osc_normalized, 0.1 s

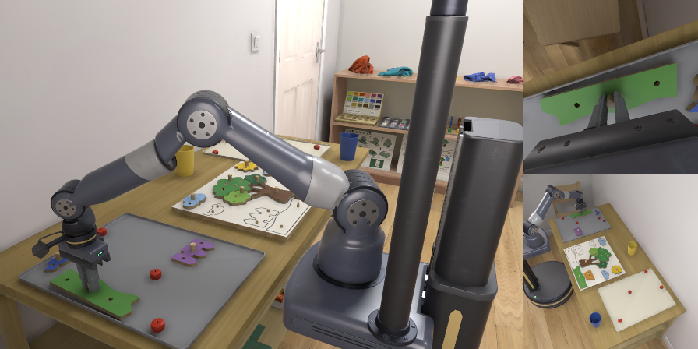R 602 269 850, 0 0 -100, 100 -4 0, 15. Base. Camera -74 774 1449, 39 -83 -39, -90 -43 1

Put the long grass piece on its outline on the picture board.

[0.000, -0.002, 0.026, 0.000, 0.000, 0.000, 1.00, 0.000, 0.000, 0.000]
